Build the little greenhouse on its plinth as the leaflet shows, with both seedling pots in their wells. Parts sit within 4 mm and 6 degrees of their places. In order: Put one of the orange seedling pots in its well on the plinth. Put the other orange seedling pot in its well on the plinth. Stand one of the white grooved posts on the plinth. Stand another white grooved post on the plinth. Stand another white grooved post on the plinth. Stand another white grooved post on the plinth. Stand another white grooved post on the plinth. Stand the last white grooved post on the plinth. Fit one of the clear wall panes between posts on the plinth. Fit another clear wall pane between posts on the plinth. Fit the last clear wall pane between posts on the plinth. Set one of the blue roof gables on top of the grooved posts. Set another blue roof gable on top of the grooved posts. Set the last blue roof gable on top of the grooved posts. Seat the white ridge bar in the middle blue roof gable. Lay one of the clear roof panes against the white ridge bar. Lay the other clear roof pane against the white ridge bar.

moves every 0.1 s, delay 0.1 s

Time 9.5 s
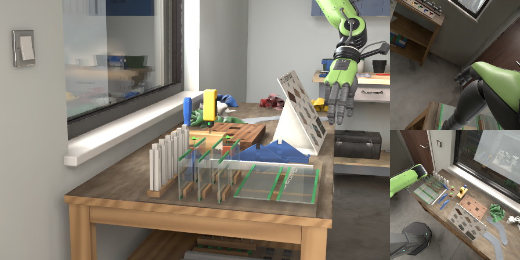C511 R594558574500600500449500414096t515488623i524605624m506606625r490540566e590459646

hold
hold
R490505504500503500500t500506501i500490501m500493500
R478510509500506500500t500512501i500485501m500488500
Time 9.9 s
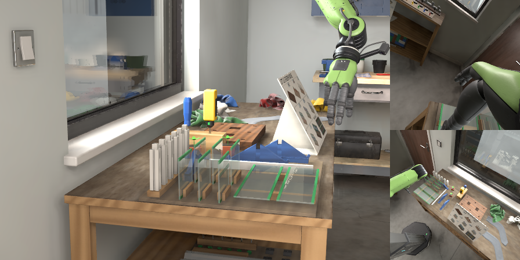C511 R593558574500600500449500414096t515488623i524605624m506606625r490540566e590459646

R469514513500508499500t500512501i500486500m500488500
R464516517500509499500t500513500i500489500m500488500
R463516521500510500500t500507500i500495500m500489500
R464515524500510500500t500506500i500496500m500495500
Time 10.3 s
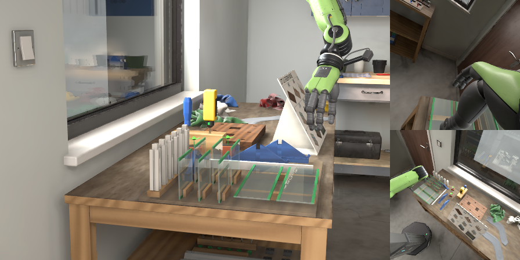C511 R579565580501600500438501421071t515503624i524587625m506591625r490540566e591462650

R465513525500510500500t500502500i500499500m501500500
R465512527500510500500t500509500i500496500m500498500r500500499
R465512530500510500500t500502500i500499500r500500499
R467511532500510500500t500507500i500496500m500495500
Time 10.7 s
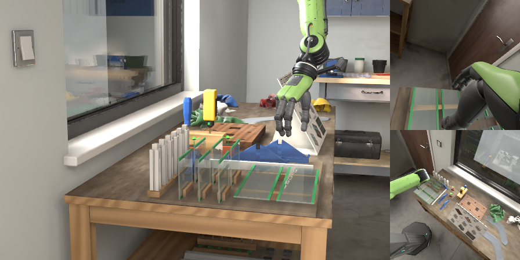C511 R564570592502600499427501431060t515510624i524584625m506587625r490540566e594465653

R469509534500510500500t500498500i500501500m500499500r500500501
R470508536500510500500r500500501
R471507538500510501500
R473506539500510501500
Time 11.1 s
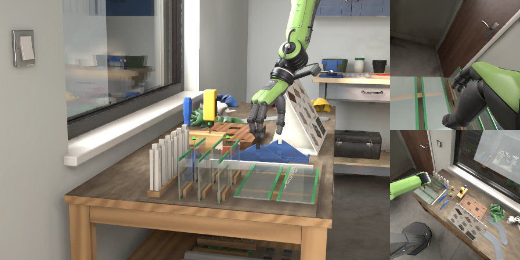C511 R550575607502600499418501443059t515510624i524584625m506584625r490540566e596468657

R475505541500510500500i500501500
R477504543501510500500
R479503545501510500500
R481502546500510500500
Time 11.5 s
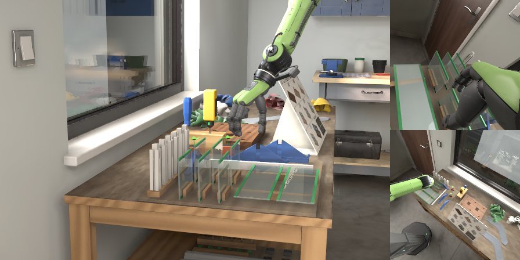C511 R540577625502600499410501455061t515509624i524585625m506584625r490540566e599471660

R483500547500510500500
R485499548501510501500
R488498549501509501500
R491497549501510500500
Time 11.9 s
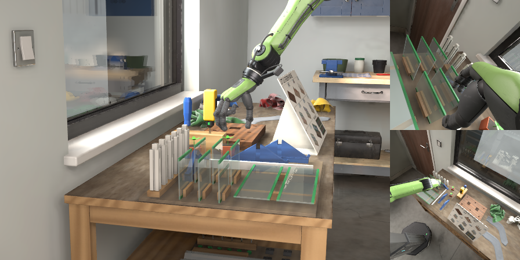C511 R533577646501600499405501469061t515509624i524585625m506584625r490540566e602474664

R492495549501510500500
R494494551501510501500
R497493551501510501500
R500492550501510500500
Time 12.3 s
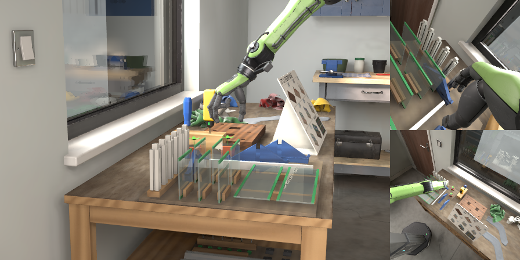C511 R530575667501600499401501483061t515509624i524585625m506584625r490540566e605476667

R502491548501509500500
R503491543500508501500
R503492532500506501500
R503494521501504500500
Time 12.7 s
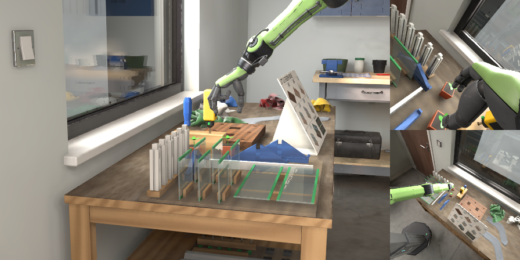C511 R530571687500600499400500496061t515509624i524585625m506584625r490540566e608479669

R502497510501502500500
hold
hold
R500500500
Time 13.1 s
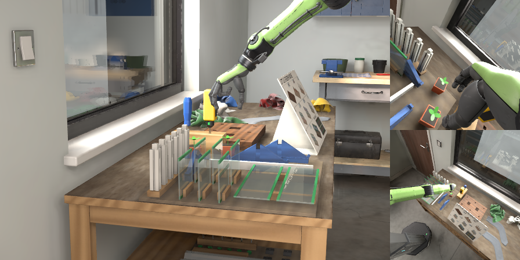C511 R531570691500600500400500499061t515509624i524585625m506584625r490540566e608479670

hold
R500502500
R500507499e500507500
R500515499e500515500
R500522500e501521500
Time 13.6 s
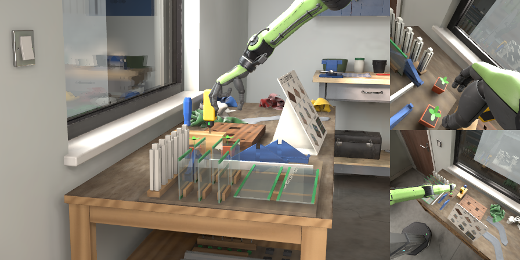C511 R531571691500600500400500499061t515509624i524585625m506584625r490540566e608480670

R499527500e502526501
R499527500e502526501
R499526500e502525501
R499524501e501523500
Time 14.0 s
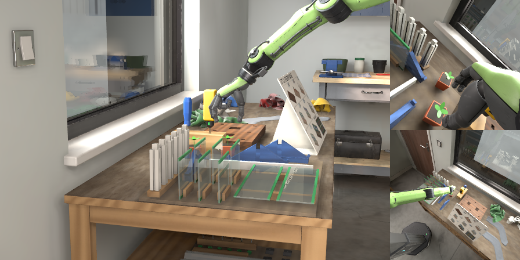C511 R531583691499600500400499499061t515509624i524585625m506584625r490540566e609493670

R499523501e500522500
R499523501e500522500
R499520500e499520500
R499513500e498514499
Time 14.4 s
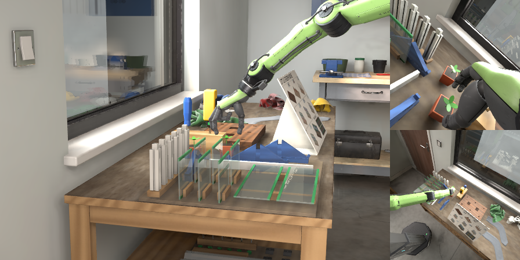C511 R531593691499600500400499499061t515509624i524585625m506585625r490540566e609503670

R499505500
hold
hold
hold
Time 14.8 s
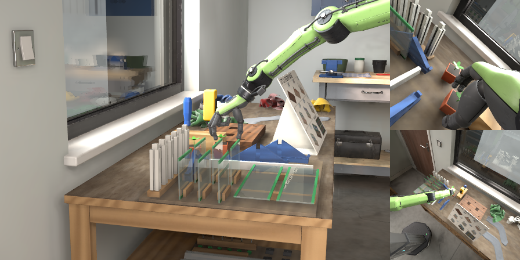C511 R531595691500600500400500499061t515509624i524585625m506585625r490540566e608504670

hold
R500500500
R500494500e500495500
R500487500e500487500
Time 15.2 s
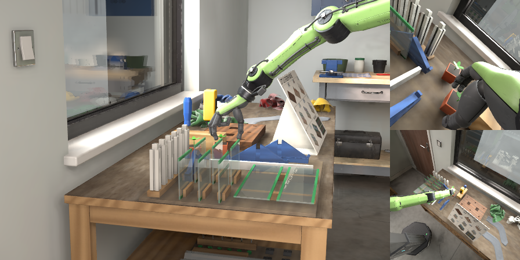C511 R531595691500600500400500499061t515509624i524585625m506585625r490540566e608504670

R501483500e500483500
R502485499e501485500
R501492499
hold
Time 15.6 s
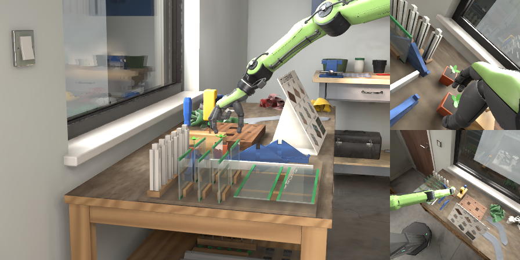C511 R531589691500600500400500499061t515509624i524585625m506585625r490540566e608498670

hold
hold
hold
hold
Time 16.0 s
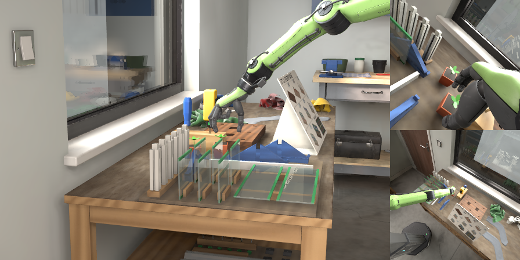C511 R531589691500600500400500499061t515509624i524585625m506585625r490540566e608498670

B509500494
B524500484
B538499474
R498500497 B545499469
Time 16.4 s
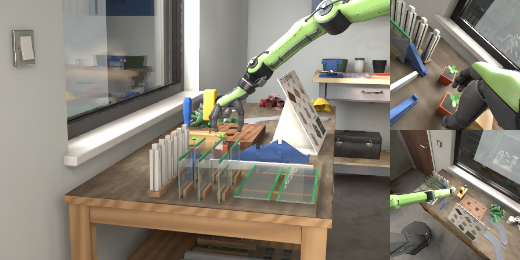C511 R531589692500600500400500502061t515509624i524585625m506585625r490540566e607498667

B542499471
B531499479
B514500490
R503500503
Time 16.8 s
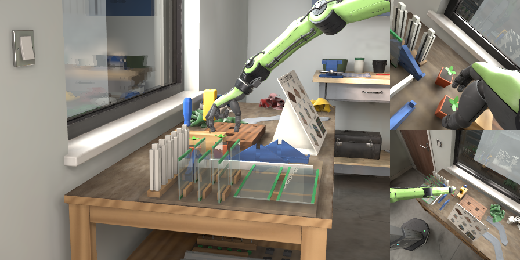C511 R528589691500600500400500509061t515509624i524585625m506585625r490540566e604498662

hold
hold
hold
R498500498
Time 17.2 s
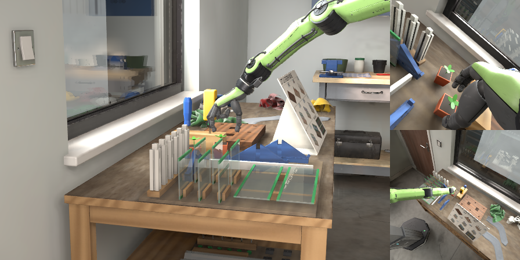C511 R529589692500600500400500509061t515509624i524585625m506585625r490540566e604498662

hold
hold
hold
hold
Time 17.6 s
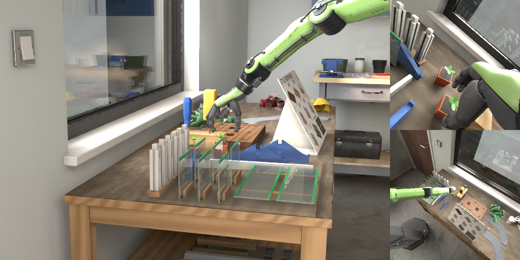C511 R529589692500600500400500509061t515509624i524585625m506585625r490540566e604498662

R493482509500498500500
R489466517499497499500
R492472512
R498490504
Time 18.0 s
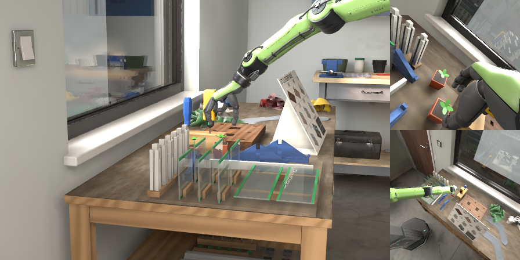C511 R526580696501600499400501507061t515509624i524585625m506585625r490540566e601496661

hold
hold
R501502500
R501508500e501508500
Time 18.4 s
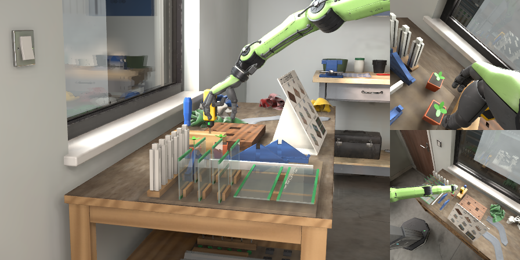C511 R526579696501600499400501507061t515509624i524585625m506585625r490540566e602496661

R500517500e500517500
R499524500e501523500
R499526500e501525500
R499525500e501524500
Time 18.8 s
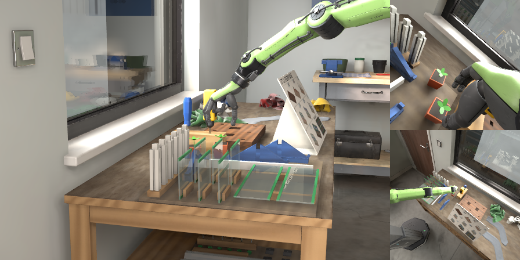C511 R526586696501600499400501507061t515509624i524585625m506585625r490540566e602502661

R500521500e500522500
R500515501e499517500
hold
hold
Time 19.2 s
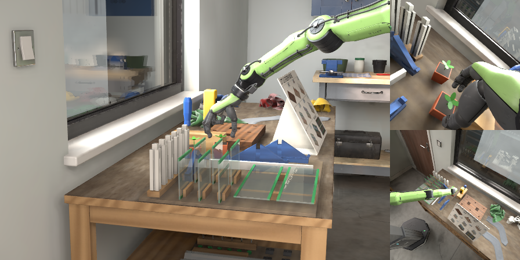C511 R526596696501600499400501507061t515509624i524585625m506585625r490540566e601512661

hold
R501500499
hold
R500501500
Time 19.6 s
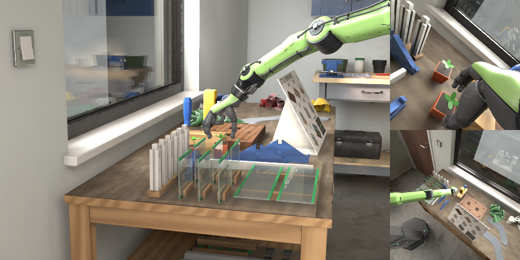C511 R526595696501600499400501507061t515509624i524585625m506585625r490540566e601512661

R500506500e501506500
R500514500e500514500
R500520500e500521500
R499521500e500521500
